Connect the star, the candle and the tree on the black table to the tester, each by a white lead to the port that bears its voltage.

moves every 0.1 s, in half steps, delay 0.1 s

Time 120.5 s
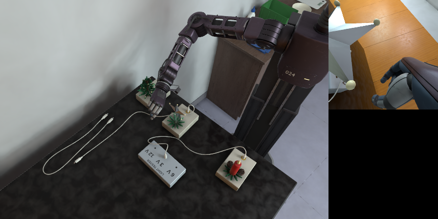C555 R490729395448570450517452414016t512520604i513560605m505537562r491533556l482533550e541677485

R493500471514472525500
R492502475515474528500
R496504478516474526500
R498504478516474526500
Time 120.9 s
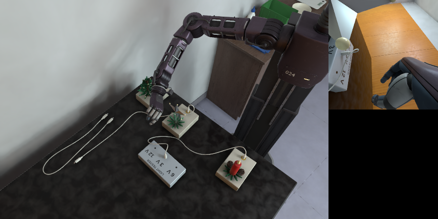C555 R488729390446565447539464415016t512520604i513560605m505537562r491533556l482533550e536675477

R498504478516474526500
R498506480518474526500
R498506482518474526500
R497504486516478524500
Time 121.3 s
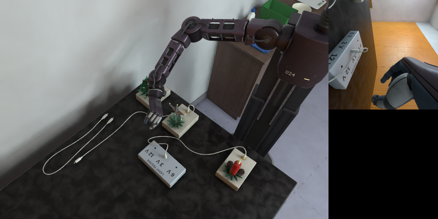C555 R487730386444562445559482421016t512520604i513560605m505537562r491533556l482533550e535677472

R499504490512482521500
R501502494510484517500
R500502496509488513500
R500500498505494507500
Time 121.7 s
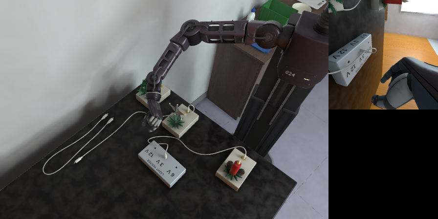C555 R486731384443559443571499429016t512520604i513560605m505537562r491533556l482533550e534677470

hold
hold
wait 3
R506498501
hold
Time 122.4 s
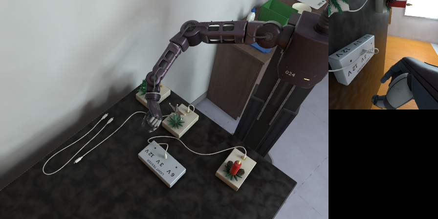C555 R486731384443559443571500430016t512520604i513560605m505537562r491533556l482533550e534677470

hold
R502498500
hold
hold
B502498500
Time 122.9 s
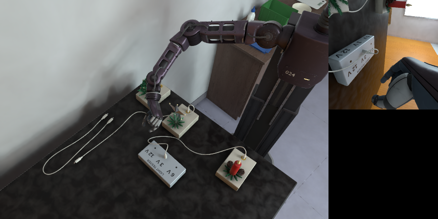C555 R486731384443559443571500430016t512520604i513560605m505537562r491533556l482533550e534677470

B507493500
B515486500
B523478499
B532470499
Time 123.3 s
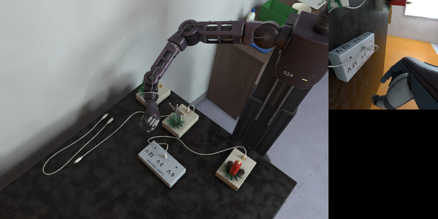C555 R480730383443559443571500429016t512520604i513560605m505537562r491533556l482533550e527677468

B538464499
B543459499
B547455498
B550453498
